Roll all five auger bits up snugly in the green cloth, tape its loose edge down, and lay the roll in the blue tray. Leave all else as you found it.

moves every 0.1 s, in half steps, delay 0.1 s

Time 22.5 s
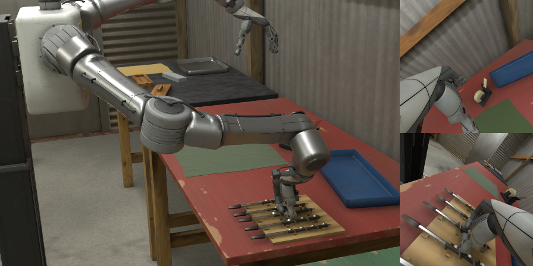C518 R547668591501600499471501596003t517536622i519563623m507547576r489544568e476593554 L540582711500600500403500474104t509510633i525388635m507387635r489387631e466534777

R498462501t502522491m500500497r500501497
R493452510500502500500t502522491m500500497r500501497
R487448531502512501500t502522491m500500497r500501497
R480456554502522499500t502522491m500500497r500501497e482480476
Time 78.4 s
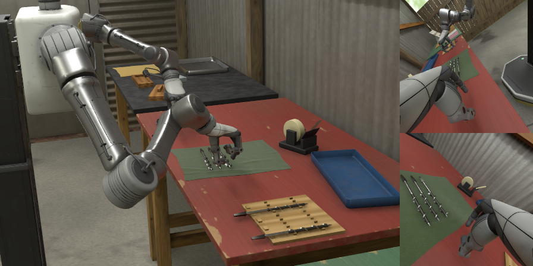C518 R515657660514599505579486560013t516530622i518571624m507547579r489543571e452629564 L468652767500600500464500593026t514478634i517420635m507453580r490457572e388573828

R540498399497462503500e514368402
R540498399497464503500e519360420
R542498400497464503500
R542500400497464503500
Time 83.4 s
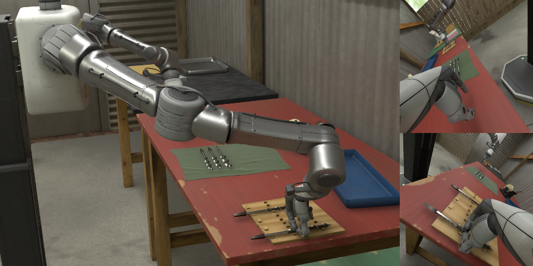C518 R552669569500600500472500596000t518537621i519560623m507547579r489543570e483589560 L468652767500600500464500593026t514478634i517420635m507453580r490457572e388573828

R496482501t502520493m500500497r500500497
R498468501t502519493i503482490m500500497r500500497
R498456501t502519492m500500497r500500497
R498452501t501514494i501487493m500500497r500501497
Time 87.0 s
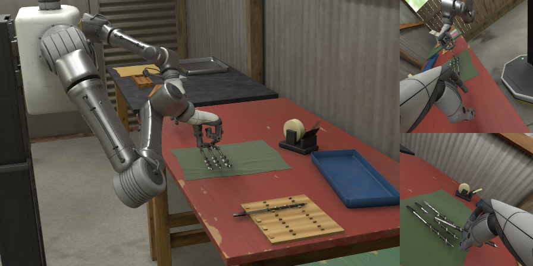C518 R500650682514598516593481532000t518539623i519560623m507549568r489547560e456638581 L468652767500600500464500593026t514478634i517420635m507453580r490457572e388573828

R458520586503530497500t501521490
R467548561501522498500t501521490
R480568534500512500500t501521490
R491574510t501521490e476510495
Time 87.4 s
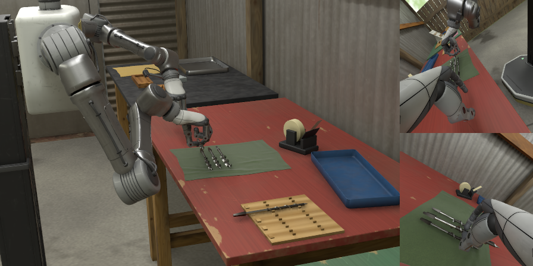C518 R493657698519597514597480512000t518539623i519560623m507549568r489547560e450648607 L468652767500600500464500593026t514478634i517420635m507453580r490457572e388573828

R496564499t501521490e487504481
R499546496t501521490e490502485
R499526498t501521490e494500492
Rt500519491i503484490
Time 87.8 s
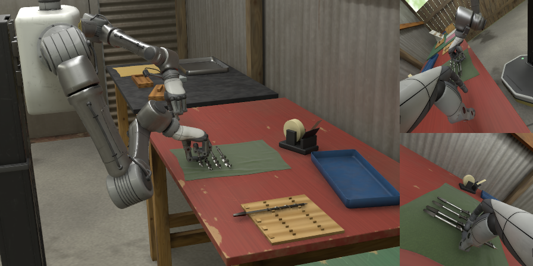C518 R492669699519597514597480511000t518539623i519560623m507549568r489547560e446650605 L468652767500600500464500593026t514478634i517420635m507453580r490457572e388573828

Rt499513494i502489494m500500499
Rt499509496i501492496
Rt499509496
Rt499510496
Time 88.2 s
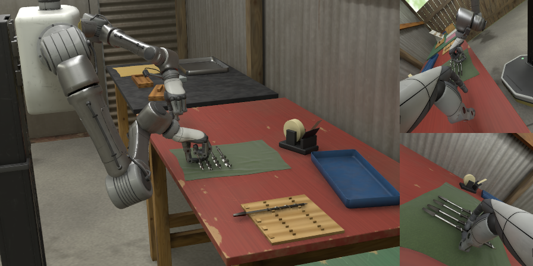C518 R492669699519597514597480512000t518538622i519560623m507549567r489547560e446650604 L468652767500600500464500593026t514478634i517420635m507453580r490457572e388573828

Rt499510496m500500501
R501498496t499510496
Rt499510496
R501498496t499510496
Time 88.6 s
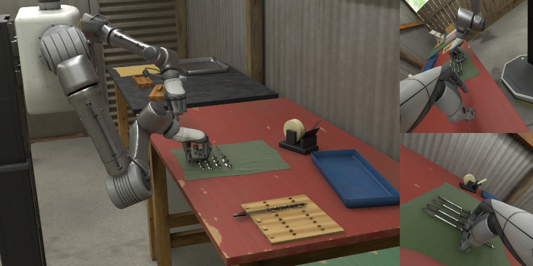C518 R492669699519597514597480512000t518538622i519560623m507548568r489547560e446650604 L468652767500600500464500593026t514478634i517420635m507453580r490457572e388573828

Rt499510496
Rt499510496
Rt499509496i501494497
R497498497t500504499i501497499
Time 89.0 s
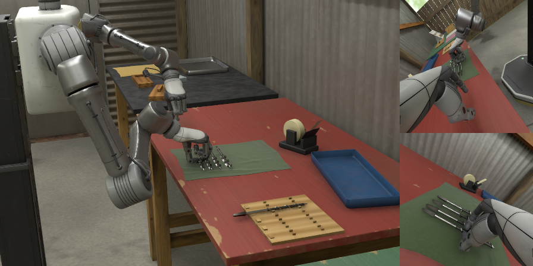C518 R492669698518597514597480512000t518538622i519560623m507548568r489547560e446650604 L468652767500600500464500593026t514478634i517420635m507453580r490457572e388573828

Rt500499500i500501500
R495498496
R494498498t500499500
R494486498t500498500i500501500
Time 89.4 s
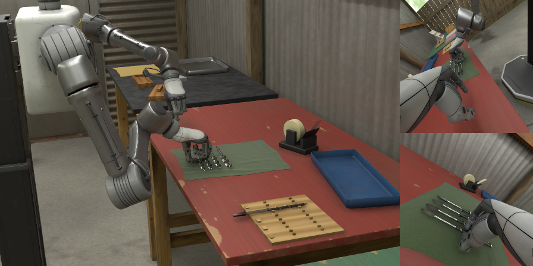C518 R492669698519597514597480512001t517537622i519561623m507549568r489547560e446650604 L468652767500600500464500593026t514478634i517420635m507453580r490457572e388573828

R497468497t500497500i500503500
R504448493500498500500t499494500i499507500m500499504r500498503
R512434487500494500500t499494500i499509500m500499506r500499505e533486501
R523448465498484499500m500500506r500499506e542474462
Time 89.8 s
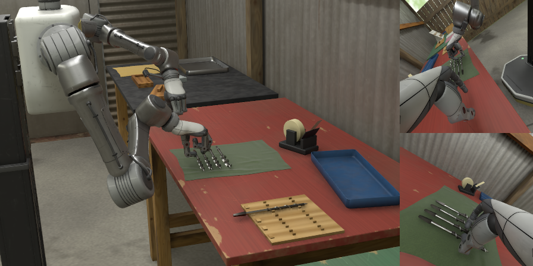C518 R492662698518597515597480513007t517533623i519566623m507548570r489546561e447650605 L468652767500600500464500593026t514478634i517420635m507453580r490457572e388573828

R532474441494472500500m499500507r500499506e540462414
R539490426494466500500m499500506r500499505e535450387
R539496424496464501500m500499505r500498504e529440379
R537498423496462501500m500500502r500499503e525430380
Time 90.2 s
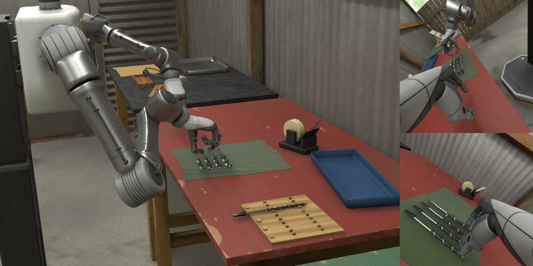C518 R499656685515598514592481533013t516530623i518571623m506547578r489545569e455642590 L468652767500600500464500593026t514478634i517420635m507453580r490457572e388573828

R537498425496462501500t500501500m500500501e524420384
R539498426496464501500e522410392
R539498426496464501500e517402399
R539498424496464501500e516396411
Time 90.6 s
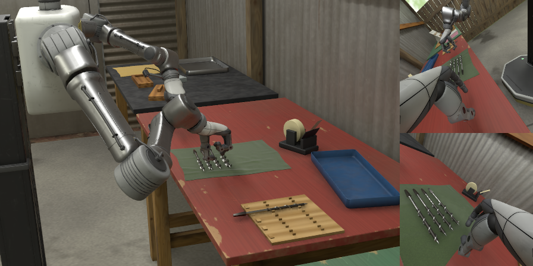C518 R507656670511598514580483558012t516531623i518571623m507547580r489544571e460626566 L468652767500600500464500593026t514478634i517420635m507453580r490457572e388573828

R537500423496464501500e517390422
R539498426496464501500
R539498426496464501500
R539498426494462500500
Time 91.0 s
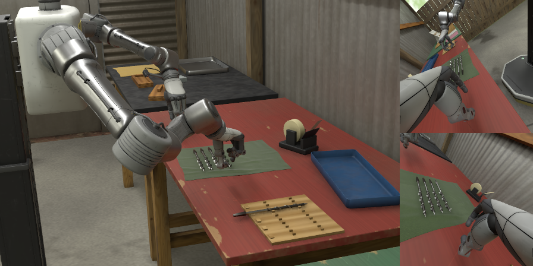C518 R515656654507599512561486578012t516531623i518571623m507547580r489544571e463603548 L468652767500600500464500593026t514478634i517420635m507453580r490457572e388573828

R539500426494462500500
R538500428496464501500
R536498427495466503500
R535498431493468502500
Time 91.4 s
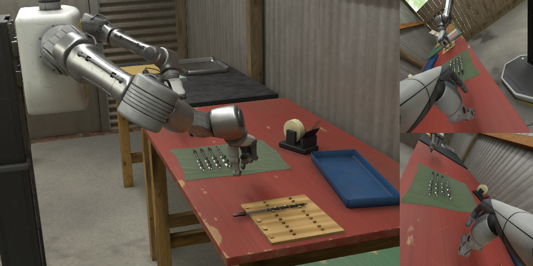C518 R523657639504599510538489592012t516531623i518571623m507547580r489544571e469577543 L468652767500600500464500593026t514478634i517420635m507453580r490457572e388573828

R534496435494472500500e528434517
R530498440494470500500e510484507
R531498436493466502500
R533500432493462504500
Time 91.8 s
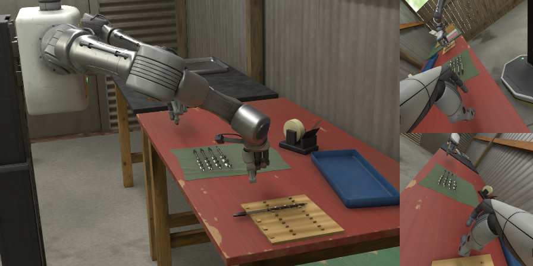C518 R531656625503600507517493598012t516531623i518571623m507547580r489544571e473563544 L468652767500600500464500593026t514478634i517420635m507453580r490457572e388573828

R535500431493462504500
R533500431493462502500
R534500429493462502500
R530504434493464502500
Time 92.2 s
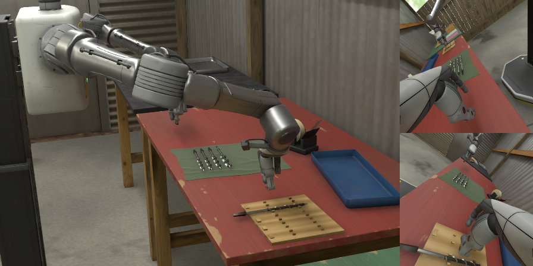C518 R539656610501600503490497599012t516531623i518571623m507547580r489544571e475567546 L468652767500600500464500593026t514478634i517420635m507453580r490457572e388573828

R523510450495472503500e532520532
R513514469495482503500
R504510487
hold
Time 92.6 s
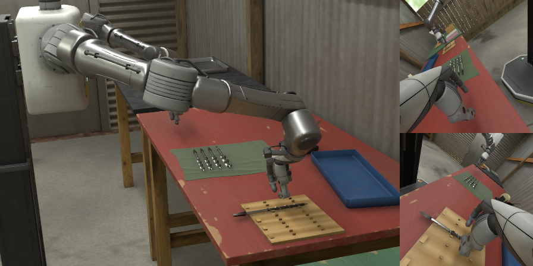C518 R544658600500600501473499596012t516531623i518571623m507547580r489544571e480570551 L468652767500600500464500593026t514478634i517420635m507453580r490457572e388573828

hold
hold
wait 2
R498500501
hold
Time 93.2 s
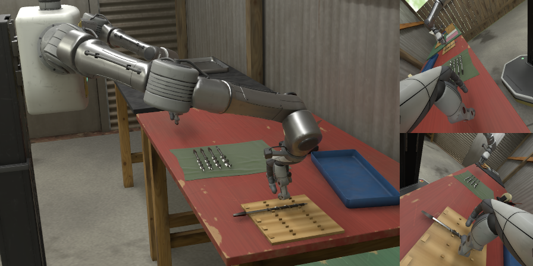C518 R544658600500600500473500596012t516531623i518571623m507547580r489544571e480571551 L468652767500600500464500593026t514478634i517420635m507453580r490457572e388573828

hold
R495514503
R494530505
R495536503
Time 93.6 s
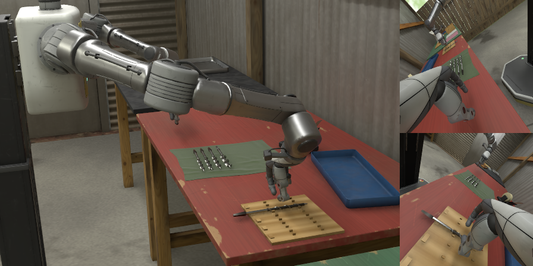C518 R543661601500600500473500596012t516531623i518571623m507547580r489544571e480572552 L468652767500600500464500593026t514478634i517420635m507453580r490457572e388573828

R498532501
R496528499
R496522499
R498512499
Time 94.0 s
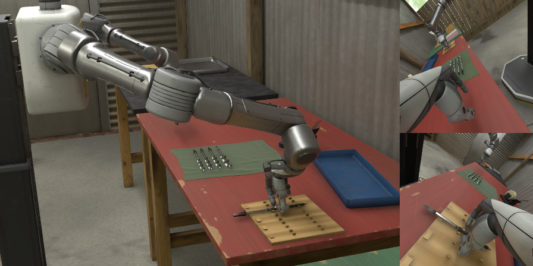C518 R543668601499600500473500596012t516531623i518571623m507547580r489544571e481576553 L468652767500600500464500593026t514478634i517420635m507453580r490457572e388573828

hold
hold
Rt500502500i499499501
Rt501505500i500496501
hold
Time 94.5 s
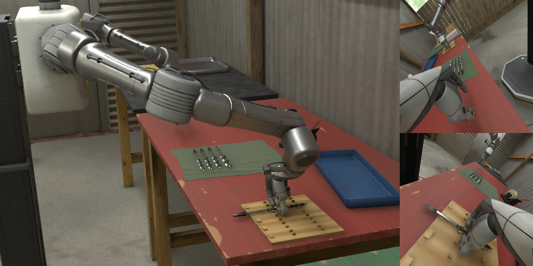C518 R543669601500600500473500596011t517532622i518570623m507547580r489544571e481577554 L468652767500600500464500593026t514478634i517420635m507453580r490457572e388573828

Rt501505500i501495500
Rt501505500i501495500
Rt501505500i500495500
Rt500501500i500495500
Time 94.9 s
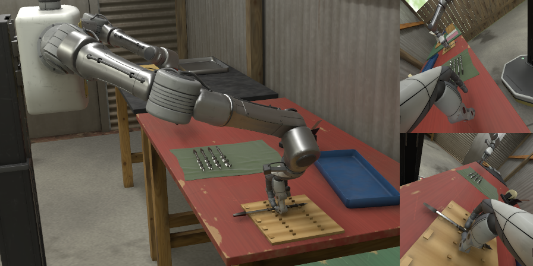C518 R543669601500600500473500596002t518538623i519565624m507547580r489544571e481577554 L468652767500600500464500593026t514478634i517420635m507453580r490457572e388573828

Ri500495500
Ri501495500
Rt501505498i501497498
Rt502514495i502491495m500500498r500500498
Rt502521491i503484490m500500496r500500497
